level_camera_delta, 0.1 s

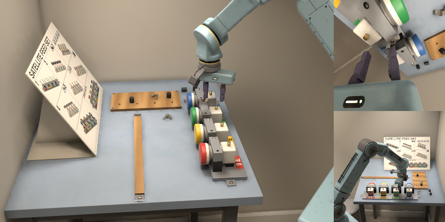R 123 595 1145, 0 100 0, -94 0 34, 40. Base. Camera 692, 0 49 87, 100 1 0

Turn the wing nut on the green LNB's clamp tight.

R510500480500507500500 B500500500
